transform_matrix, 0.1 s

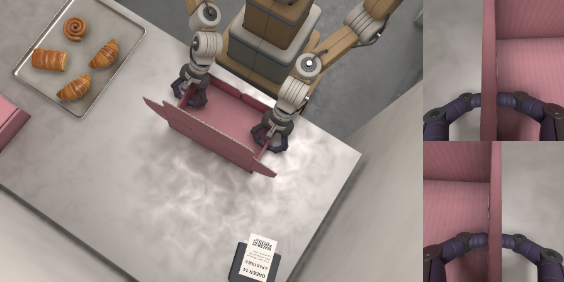R 472 -77 13, 54 -3 -84, 0 -100 4, 5, tips 0 -13 130, 0 8 130. L 465 206 9, 53 4 -85, 4 -100 -2, 4, tips 0 10 129, 0 -10 130. Base. Camera 780 220 1360, -18 -12 -98, -53 85 -1
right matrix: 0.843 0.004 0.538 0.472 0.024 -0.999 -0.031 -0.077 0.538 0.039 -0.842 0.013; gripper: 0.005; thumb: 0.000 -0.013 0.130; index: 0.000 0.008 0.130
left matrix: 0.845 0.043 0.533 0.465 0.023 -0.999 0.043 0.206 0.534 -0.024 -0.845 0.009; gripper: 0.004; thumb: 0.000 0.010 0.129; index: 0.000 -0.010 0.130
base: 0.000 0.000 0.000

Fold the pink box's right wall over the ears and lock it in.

right matrix: 0.838 -0.004 0.545 0.472 0.033 -0.998 -0.057 -0.076 0.544 0.065 -0.836 0.008; gripper: 0.000; thumb: 0.000 -0.009 0.128; index: 0.000 0.003 0.127
left matrix: 0.839 0.044 0.542 0.464 0.024 -0.999 0.044 0.206 0.544 -0.024 -0.839 0.002; gripper: 0.000; thumb: 0.000 -0.004 0.118; index: 0.000 0.014 0.111
